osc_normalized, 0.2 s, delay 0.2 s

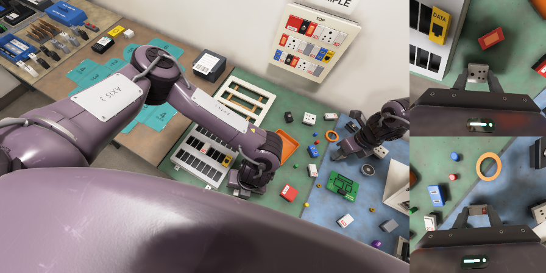R 530 -384 33, 0 0 -100, 53 -85 0, 44. L 295 -57 33, 1 0 -100, 7 -100 0, 44. Base. Camera 117 16 715, 44 14 -89, 30 -95 0

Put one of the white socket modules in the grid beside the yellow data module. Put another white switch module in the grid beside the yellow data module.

[0.000, 0.000, 0.085, 0.001, 0.001, -0.014, 0.39, 0.004, 0.006, 0.081, 0.003, 0.000, -0.014, 0.39, 0.000, 0.000, 0.000]
